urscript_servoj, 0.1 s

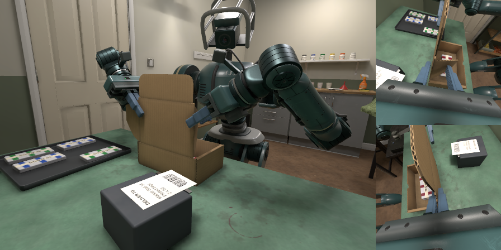R joints 72 22 -44 82 -88 89 -35, 530 -18 966, 2 70 -72, 100 -2 0, 3. L joints 62 39 -32 82 -72 94 -53, 518 167 966, -2 -82 -58, -100 3 0, 38. Torso joints 260. Base. Camera 913 427 1070, -78 -57 -24, -59 81 2
servoj([1.2548, 0.3778, -0.7727, 1.4262, -1.5311, 1.5472, -0.6190]) # right
rq_move(249) # right
servoj([1.0810, 0.6857, -0.5530, 1.4294, -1.2488, 1.6394, -0.9199]) # left
rq_move(167) # left
set_torso([0.260])
set_base([0.000, 0.000, 0.0000])

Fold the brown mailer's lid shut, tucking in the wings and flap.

servoj([1.2564, 0.3733, -0.7750, 1.4234, -1.5319, 1.5459, -0.6188]) # right
rq_move(254) # right
servoj([1.0944, 0.6540, -0.5705, 1.4214, -1.2668, 1.6214, -0.9069]) # left
rq_move(179) # left
